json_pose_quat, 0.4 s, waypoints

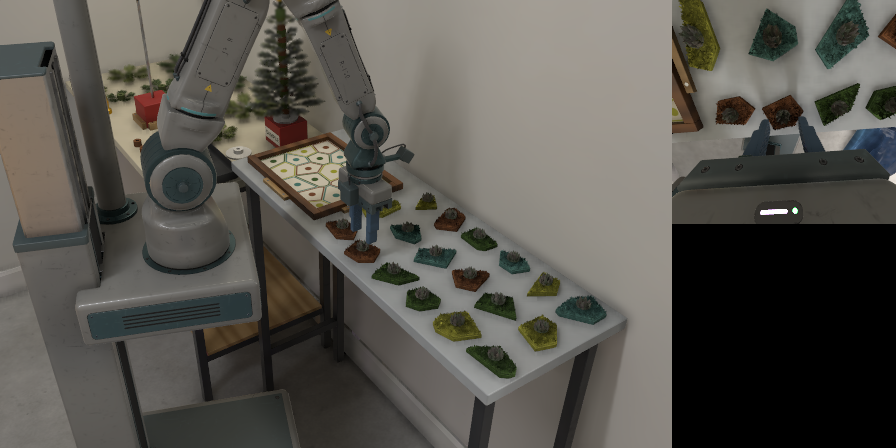R 390 26 837, 0 0 -100, 35 -93 0, 41. Camera 96 -1091 1621, 17 81 -55, 98 -21 -1
{"arm": {"position": [0.390, 0.026, 0.837], "rotation": [0.001, -0.984, -0.180, 0.001], "gripper": 0.041}}

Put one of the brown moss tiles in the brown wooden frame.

{"arm": {"position": [0.388, 0.026, 0.808], "rotation": [0.000, -0.984, -0.176, -0.002]}}
